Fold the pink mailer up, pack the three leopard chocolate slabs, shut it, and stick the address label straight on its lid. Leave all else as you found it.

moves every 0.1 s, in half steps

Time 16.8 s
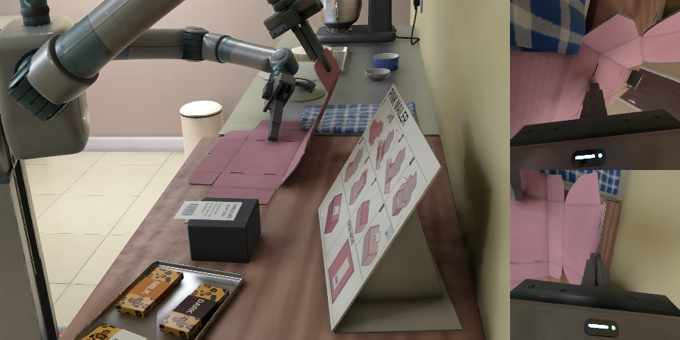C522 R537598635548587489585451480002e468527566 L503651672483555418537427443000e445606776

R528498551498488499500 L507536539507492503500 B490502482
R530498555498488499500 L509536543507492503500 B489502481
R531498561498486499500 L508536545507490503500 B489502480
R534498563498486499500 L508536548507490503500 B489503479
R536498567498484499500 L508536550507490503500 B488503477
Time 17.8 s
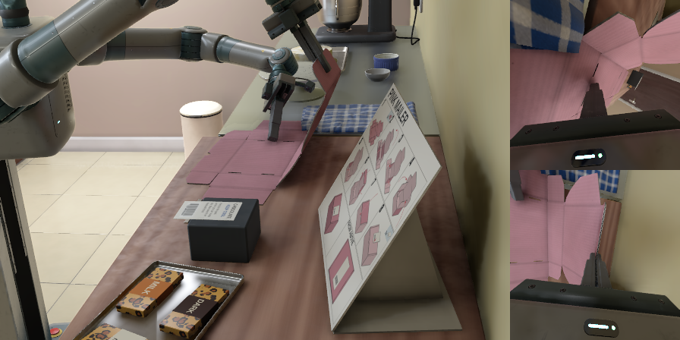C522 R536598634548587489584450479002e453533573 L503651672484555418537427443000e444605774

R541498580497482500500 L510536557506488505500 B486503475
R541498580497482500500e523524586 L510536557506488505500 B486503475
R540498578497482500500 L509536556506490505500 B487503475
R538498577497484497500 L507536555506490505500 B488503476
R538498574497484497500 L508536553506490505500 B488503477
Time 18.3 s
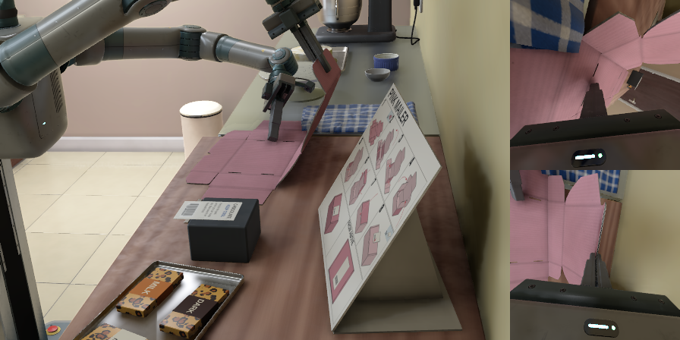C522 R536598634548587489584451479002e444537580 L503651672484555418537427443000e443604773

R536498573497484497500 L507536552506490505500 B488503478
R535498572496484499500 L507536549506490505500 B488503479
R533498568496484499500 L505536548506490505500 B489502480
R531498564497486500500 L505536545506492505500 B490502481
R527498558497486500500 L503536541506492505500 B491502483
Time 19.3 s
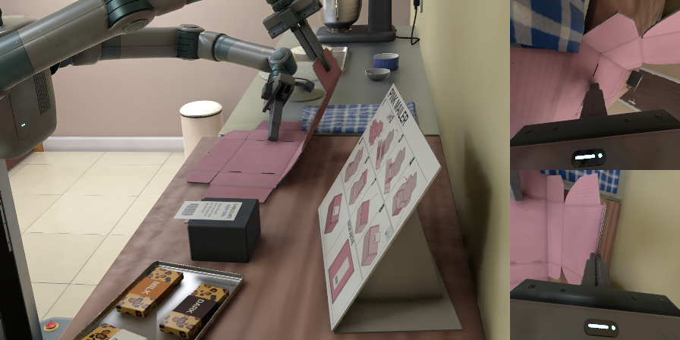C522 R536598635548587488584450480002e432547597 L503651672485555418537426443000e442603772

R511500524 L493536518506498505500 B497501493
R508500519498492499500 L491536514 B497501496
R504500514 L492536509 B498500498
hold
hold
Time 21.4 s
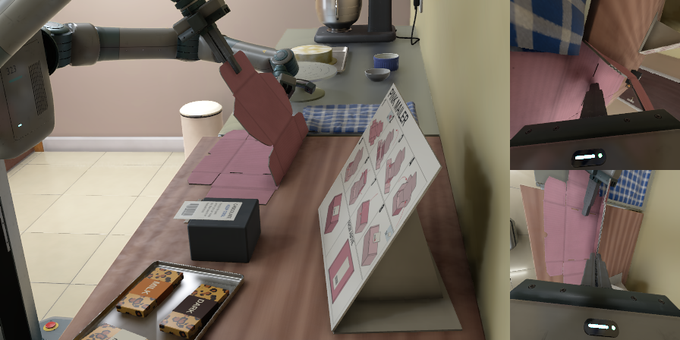C522 R481601649551586490583449480002e416524579 L503651672483554417538426444000e442604771

R382604518493498487500
R406598511493498487500
R434580506493498489500
R462552500
hold
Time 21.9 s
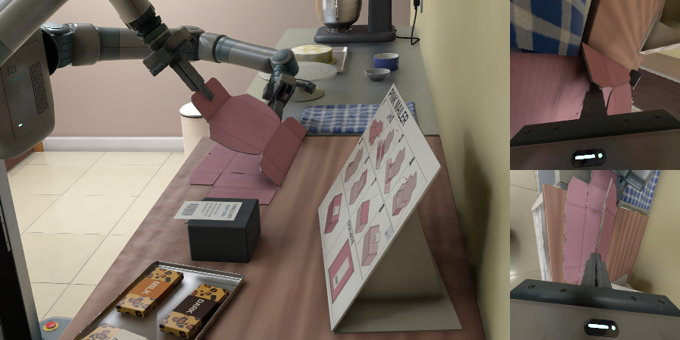C522 R466617652559580489578440482002e415522585 L503651672483554417538426444000e442604771

R492512494
R508490491496500505500
R538454485498500509500e493492484
R576416476498500512500
R612394470499502514500
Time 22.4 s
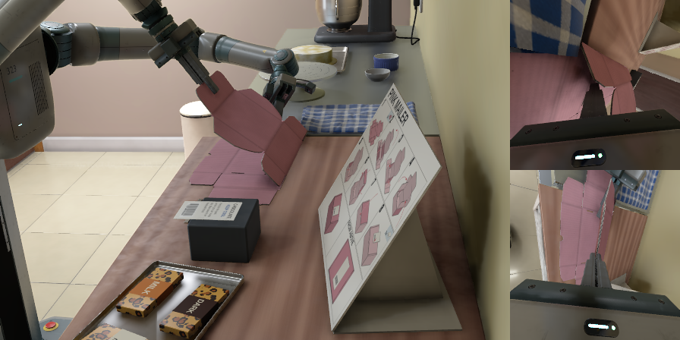C522 R471610651556582490580443482002e415521583 L503651672483554418538426444000e442604771

R640394464499502514500
R659406459498502512500
R672424459498500512500
R676448457
R675472459497500503500
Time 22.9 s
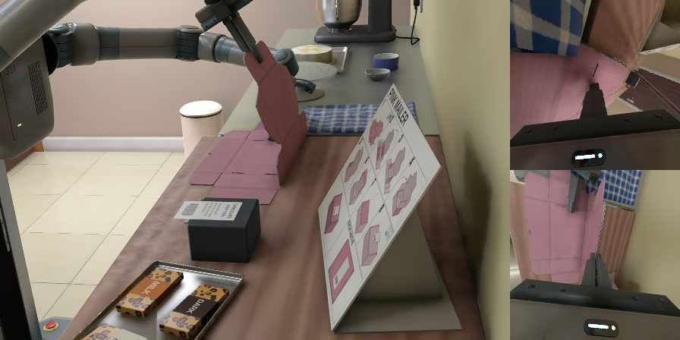C522 R501592644548587491585451481002e419527580 L503651672483554418538427444000e442604771

R668494461
R655512464
R639526468
R621534474
R600536478
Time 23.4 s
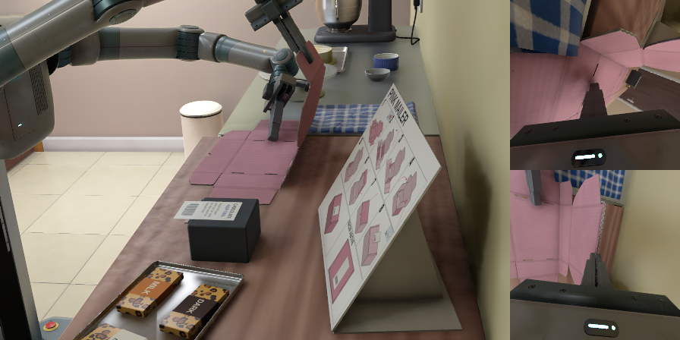C522 R529594637549587491585450481002e428542592 L503651672483554418538427444000e442604771

R581536483
R561532488497500497500
R544524490498498496540
R531504494498498493540
R519474495499498492540
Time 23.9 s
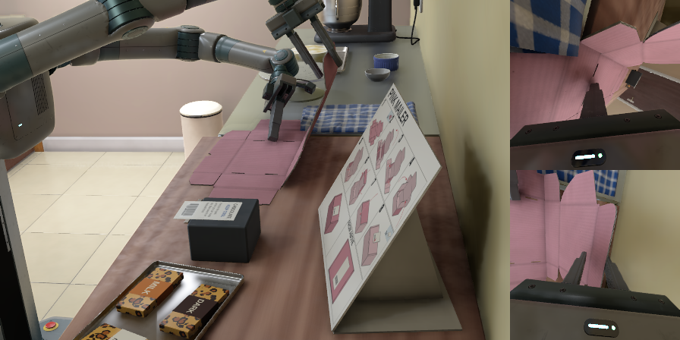C522 R539598636551586490584448482042e431551601 L503651672483554418538427444000e442604771

R507430495500498490524
R482410506
R437432524500500503500
R395476544497502513500e472436475
R372520556499502517500e475442464
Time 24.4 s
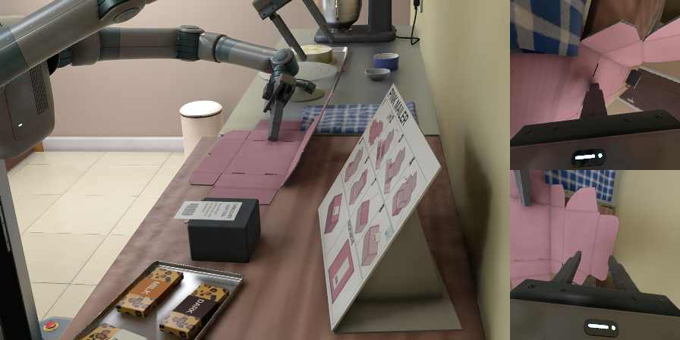C522 R530587640551586490584448482066e428542598 L503651672483554418538427444000e442604771

R365548558501502521500
R368574561504502527500
R373590559506502531500
R377598560506500533500
R380602560508500535500
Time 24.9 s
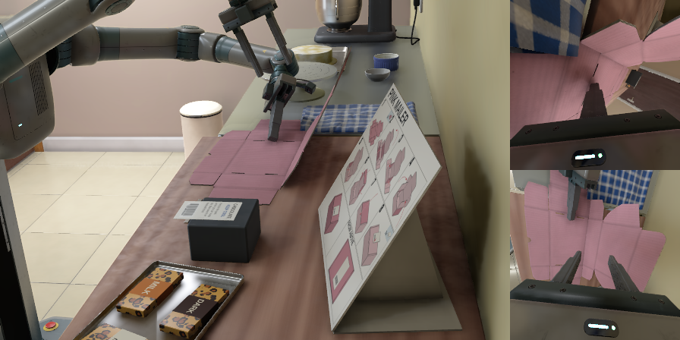C522 R505601652536593492591463480066e425537593 L503651672483554418538427444000e442604771

R380602560508500535500
R378602561508500535500
R378600561508500535500
R387604558508500532500e518542512
R399614549507500526500
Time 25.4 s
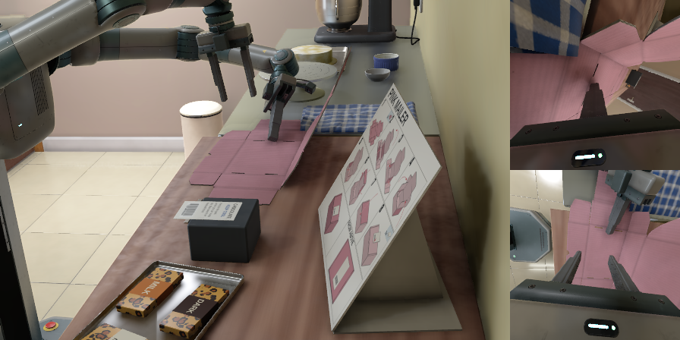C522 R483619663516599496596483479066e429544593 L503651672483554418538427444000e442604771

R416626537505500519500
R433642526
R452634515
R471596507500500503500
hold
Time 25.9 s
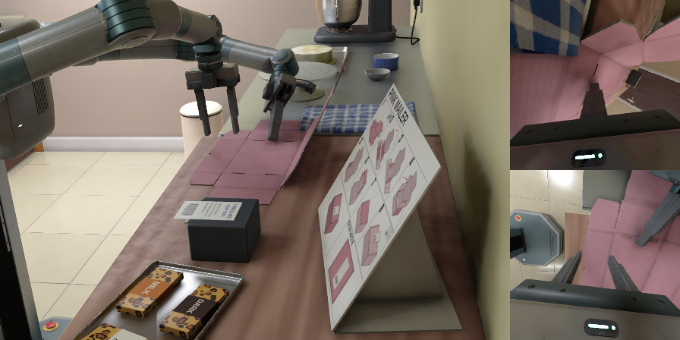C522 R470645668508600498597492479066e433555594 L503651672483554418538427444000e442604771

hold
hold
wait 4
R501502496
R502502494
hold
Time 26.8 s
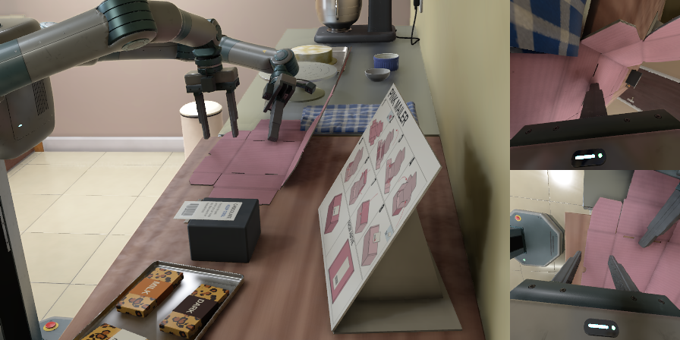C522 R470646668508600498597492479066e433556594 L503651672483554418538427444000e442604771

R503500497
hold
hold
R502524501
R502546504
R502552504500502500500
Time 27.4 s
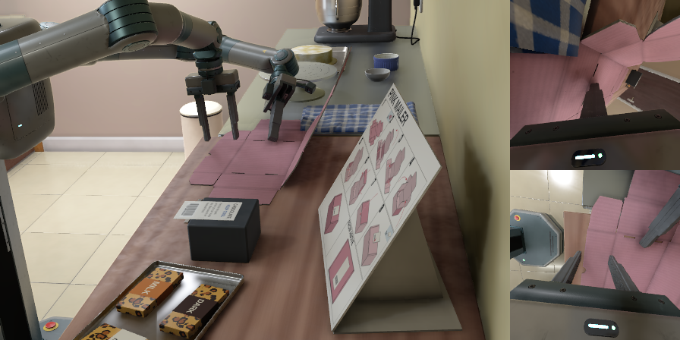C522 R470649668508600498597492479066e434557594 L503651672483554418538427444000e442604771

R500540503
R500522500
R501510498
R510504498
R519504495
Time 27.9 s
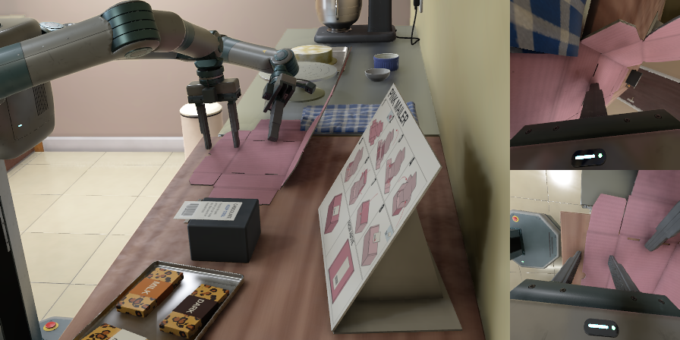C522 R470653668508600498597492478066e434560595 L503651672483554418538427444000e442604771

R528504491
R532502492
R526494493
R528482491
R530466491
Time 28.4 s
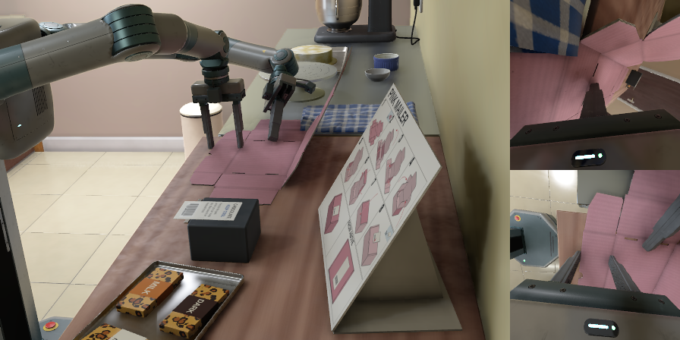C522 R472653668505600498598495479068e435562595 L503651672483554418538426444000e442604771

R532454492
R540444491
R552442490
R567444484
R579450482
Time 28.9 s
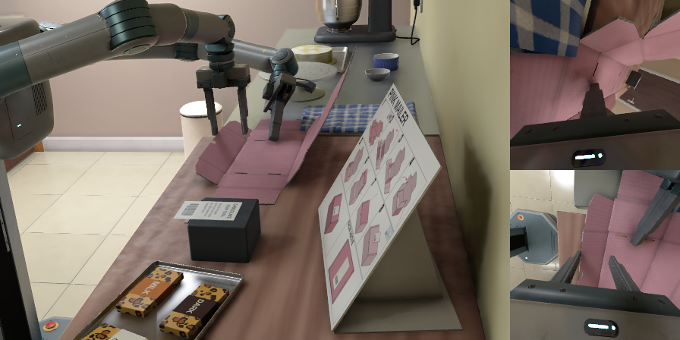C522 R476644667504600498598496479069e434559596 L503651672484555418538426444000e442604771

R592466479
R599484477
R599506477
R594524479
R582542481
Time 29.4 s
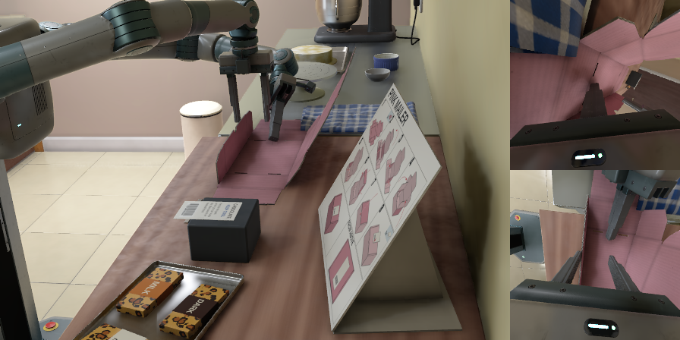C522 R493635663504600499598496479066e434561601 L503651672484554418538426444000e442604771

R567552484
R548554488
R532552492
R517542495
hold
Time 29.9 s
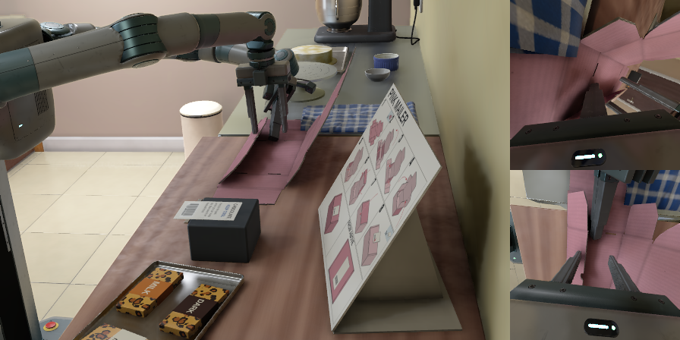C522 R502642661506600498597494478066e435568605 L503651672484554418538426444000e442604771

hold
hold
hold
hold
hold
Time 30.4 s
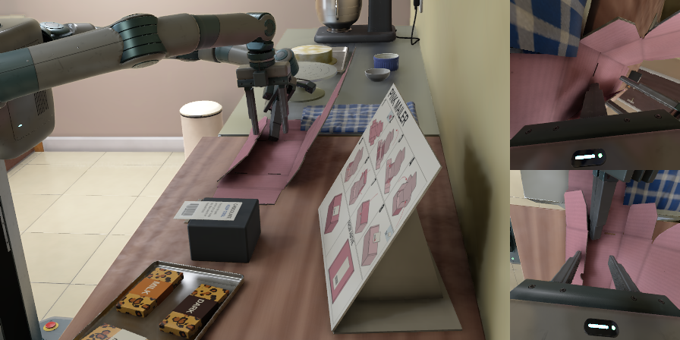C522 R502643661507600498597493478066e435568605 L503651672484554418538426444000e442604771

R480486502
R457470509e493454477
R432466514
R421472516
R423486515
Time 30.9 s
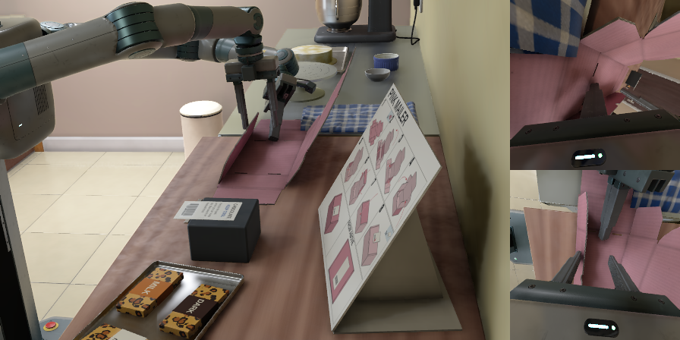C522 R496639663508600498597492478066e434561600 L503651672484554418538426444000e442604771

R433498513
R447506511
R457508509
R458496507
R453480504
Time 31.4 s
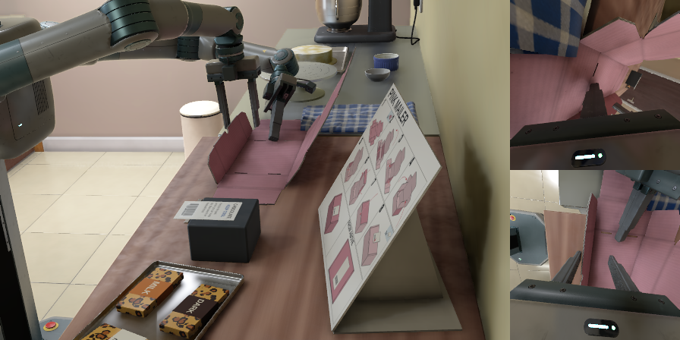C522 R483639665508600498597491478066e433556596 L503651672484554418538426444000e442604771

R440462469507500501500
R428456427514498501500
R423470386529498503500
R419488365540498504460
R422506357547498502460e436534248
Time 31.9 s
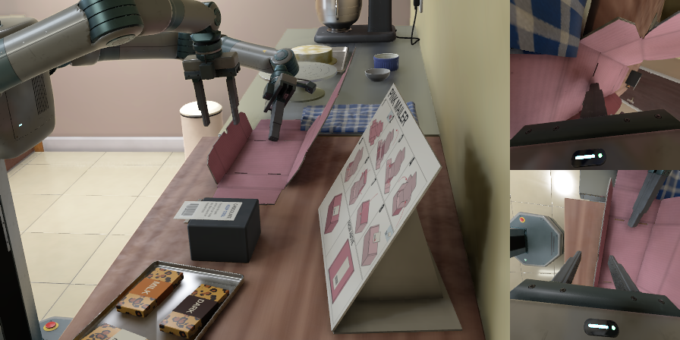C522 R470633652508599510597494478058e429550570 L503651672483554418538426444000e442604771

R429520355550498502460e418556251
R445538355545498498473e406576270
R463558355541500494500
R479574354536500491500
R487578361532500490500
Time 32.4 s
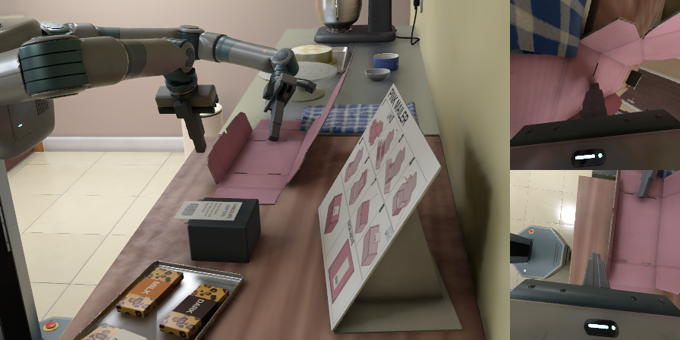C522 R460640624511591539597498478000e411564526 L503651672483554418538426444000e442604771

R491558397522500492500
hold
R498512480504500498500
R501504496
hold
